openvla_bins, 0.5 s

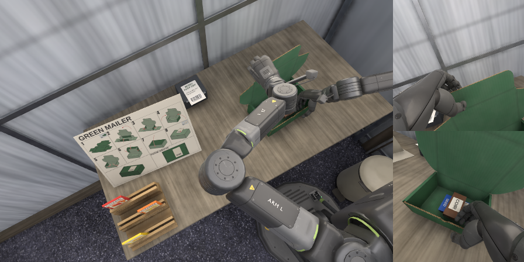R 444 -82 1011, -9 66 74, -50 -67 54, 28, tips 15 25 124, 21 69 125, 4 68 126, -12 69 121, -27 71 109. L 252 -228 861, 21 -20 96, 53 85 6, 27, tips 15 -26 125, 21 -68 125, 4 -68 125, -12 -69 122, -28 -71 109. Base. Camera 1008, -11 -38 -92

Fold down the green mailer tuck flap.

128 128 128 128 128 128 43 128 133 128 128 122 128 128 121 128 128 123 128 128 122 128 128 128 128 128 128 128 38 128 122 128 128 135 128 128 134 128 128 135 128 128 135 128 128 128 128
